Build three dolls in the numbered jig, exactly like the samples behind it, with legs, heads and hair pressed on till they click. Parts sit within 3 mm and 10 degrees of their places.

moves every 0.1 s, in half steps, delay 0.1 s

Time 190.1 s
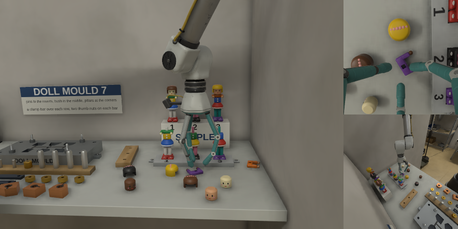C510 R515569450500600500565500576036t500476700i521512700m479512700e532421398

hold
R497510499
R497522499
R497534499
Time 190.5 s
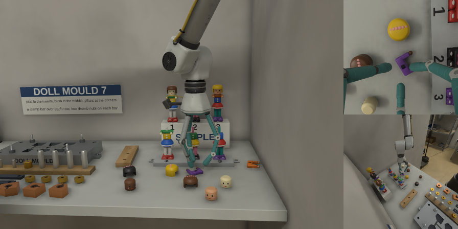C510 R515571450500600500566500576036t500476700i521512700m479512700e532422399

R497538499
R496532497
R498524496
hold
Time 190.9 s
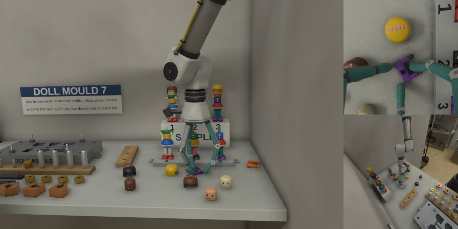C510 R515577450500600500565500576036t500476700i521512700m479512700e531426402

hold
hold
Rt500506500i495497500m505497500
hold
Rt500506500i495497500m505497500
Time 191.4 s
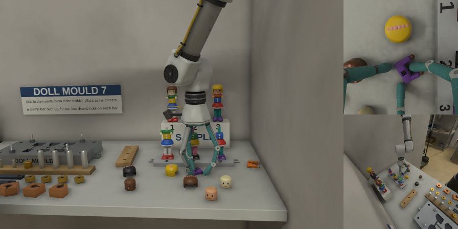C510 R515577450500600500566500576030t500479700i519510700m482510700e531427402

R497500499t500506500i495497500m505497500
Rt500506500i495497500m505497500
Rt500502500i499500500m505497500
Rm506497499
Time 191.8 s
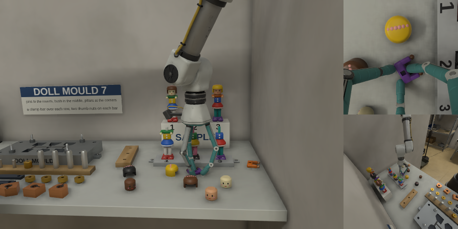C510 R515577450500600500566500576021t500484700i516509700m486508700e531427402

Rt500500499m506497499
Rm506497499
Rt500503499i497499499m503499499
Rt500505499i494498498m505498498
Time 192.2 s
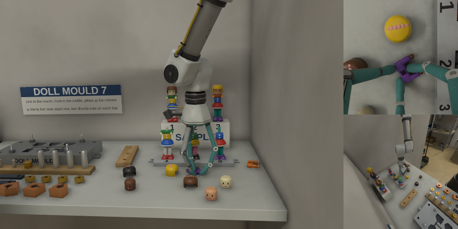C510 R515577450500600500566500576019t500484700i517509700m489505700e531427402

hold
hold
Rm504500499
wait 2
R497474499500480500500
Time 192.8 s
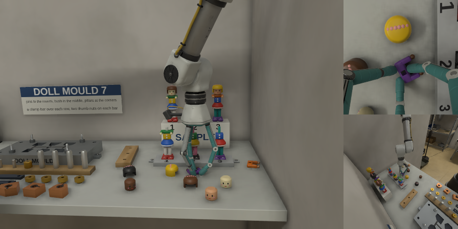C510 R515577450500600500566500576017t500486699i516509700m489505699e531427402

R497448504500456500500
R497424511500428500500i495497499m505500499
R497416515499408498500
R496420522499396498500
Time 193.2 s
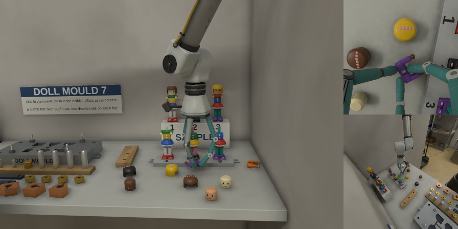C510 R515568452500600500537500593017t500487699i517509700m490505700e532421399

R497426529499390498500
R497434533498388501500
R497440538500388500500e500490491
R496446540500388500500
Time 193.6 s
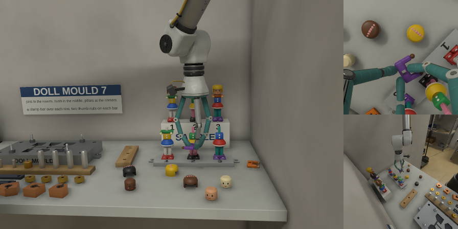C510 R515556457500600500474500597017t500487699i517509700m490505700e532416396

R497452542500390500500
R498454544499390498500
R497458547500390500500
R496462549500388500500
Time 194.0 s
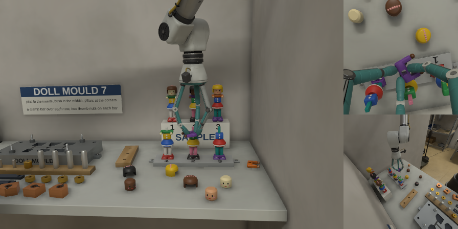C510 R515549465500600500421500562017t500487699i517509700m490505700e532416396

R497468551500388500500
R495474552500388500500
R495482552500390500500
R497494547502394499500
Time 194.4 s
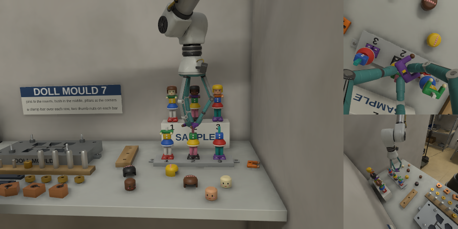C510 R514544474500600500400500502017t500487699i517509700m490505700e532418400

R497506538502404499500
R498510523502434499500
R497506511502464499500
hold
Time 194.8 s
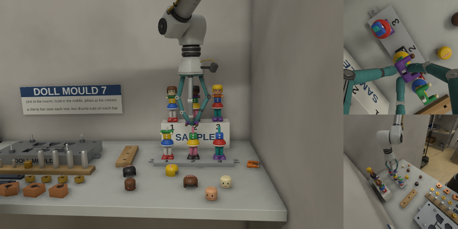C510 R514546479500600500409500460017t500487699i517509700m490505700e531422403

R498496496
hold
hold
hold
R499504498496500500500
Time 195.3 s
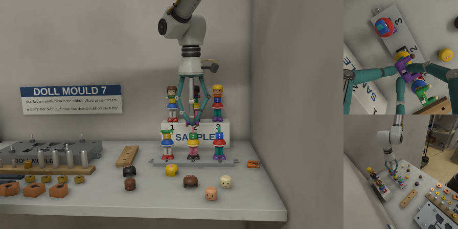C510 R514546479500600501409500458017t500487699i517509700m490505700e531422403

R500510500491502500500
R498514501
R498516501
R498518496
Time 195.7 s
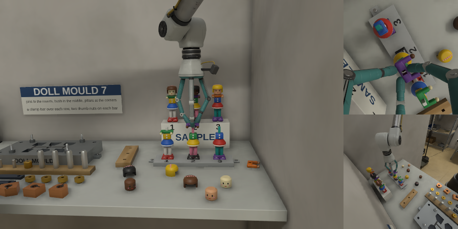C510 R514548479500600497409498459017t500487699i517509700m490505700e531425405

R497524495
R498526496
R499524498m503499499
R499512498t500499500i496498499m500501500
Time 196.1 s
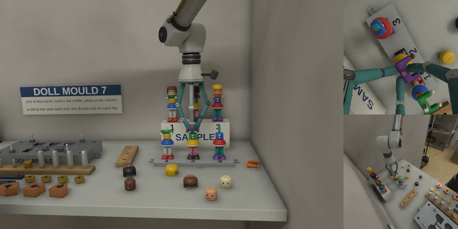C510 R515552479500600497409498459016t500487699i517509700m490505699e530427407

Rt500494500i499500499m495504500
Rt500492500i501501499m492506500
Rt500493500m492506500
hold
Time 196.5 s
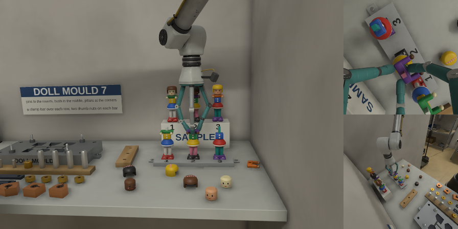C510 R515553479500600497409498459028t500480699i518510699m483510699e530427407

Ri501501500
hold
Rm501500500
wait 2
R501472497500508500500
R505448493500522500500
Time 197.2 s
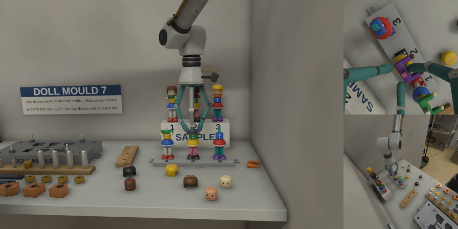C510 R515553479500600497408498460030t500478699i519511699m482511699e530427407

R522420482501544497500
R542416467501566497500
R567440452501584497500e508448446
R585478443502594499500
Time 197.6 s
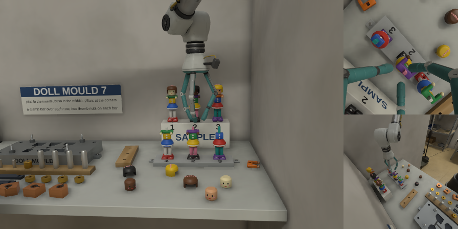C510 R519542476500600497401500485030t500478699i519511699m482511699e531420402

R594522438502598499500
R598550436501600497500t500496500i503502500m497502500
R594572438501600497500t500491500i508505500m492504500
R591584440501600497500t500486500i512507500m487507500
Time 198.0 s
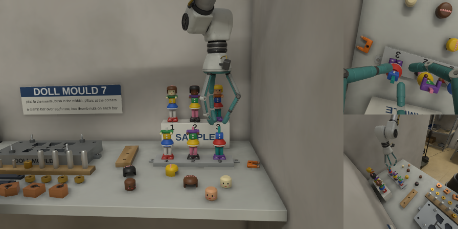C510 R537547465500600498412501547039t500474699i522513699m478513699e532414395

R582594444502594499500t500484500i514508500m485508500
R571596450502588499500t500487500i512507500m488507500
R553584464502570499500i507504500
R532566475501552497500
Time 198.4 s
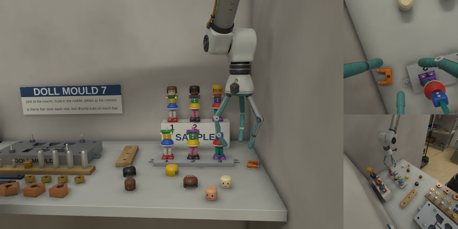C510 R549561458499600499443500582072t500457699i536521699m464521699e532418398

R514538488501530497500
hold
hold
hold
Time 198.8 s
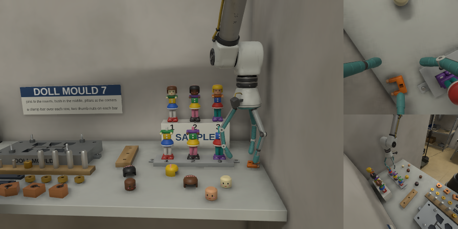C510 R552568456500600499459500591075t500456699i538522699m462522699e532422401

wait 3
R496496497
hold
hold
R494516496
R494534496
R494544496
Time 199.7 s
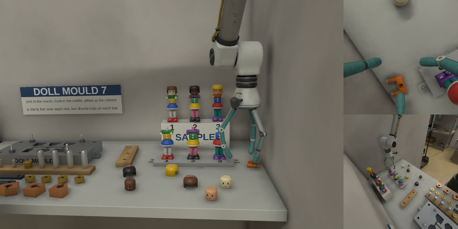C510 R552568456500600500459500591075t500456699i538522699m462522699e532423401

R496538497
R496524497
R495512496
R490502489502500499500
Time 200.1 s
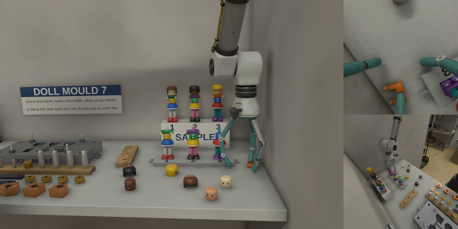C510 R551576456500600499458500591075t500456699i538522699m462522699e531428404

R483498480
R474498471
R469498466
R467498463
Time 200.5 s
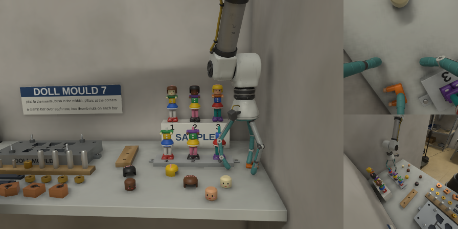C510 R550576454500600500459500591075t500456699i538522699m462522699e531426403

R467498458
R465498457
R465498457
R466498459
